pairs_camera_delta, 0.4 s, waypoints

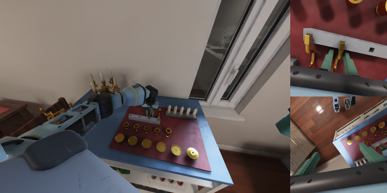R 251 58 109, 0 80 60, -86 -30 40, 110. L 35 142 737, -1 83 56, -98 -13 17, 29. Base. Head 30 36. Camera 591, 0 -81 -59

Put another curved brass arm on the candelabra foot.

R: position x=+0 y=+0 z=+0 | L: position x=+0 y=+2 z=+2 grip=-29
